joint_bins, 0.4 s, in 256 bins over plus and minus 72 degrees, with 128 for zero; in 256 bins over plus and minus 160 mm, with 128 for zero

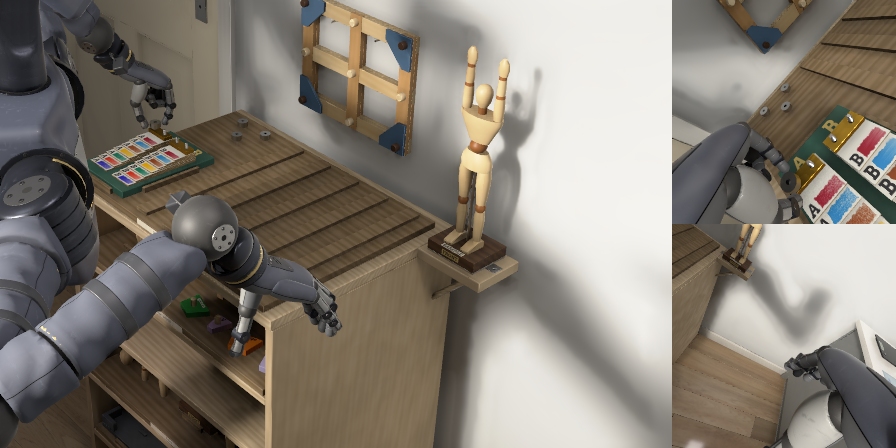R joints 108 108 -83 137 -83 74 -168, 341 -360 257, 0 0 -100, 94 34 0, 96, tips 15 -12 123, 21 106 124, 4 106 125, -13 107 122, -28 104 102. L joints 15 126 -78 111 63 12 47, 270 608 79, 0 0 -100, -97 -22 0, 15, tips 15 -26 124, 15 -68 125, 7 -45 70, -10 -40 62, -22 -39 56. Torso joints 643. Base. Camera 126 -1453 1109, 21 82 -53, 97 -23 4

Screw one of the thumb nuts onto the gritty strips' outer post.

128 128 128 128 128 128 128 255 128 128 128 128 128 128 128 128 128 128 128 128 128 128 128 174 125 111 135 131 90 124 41 128 128 128 128 128 128 127 128 129 128 128 129 128 128 129 128 128 128 128
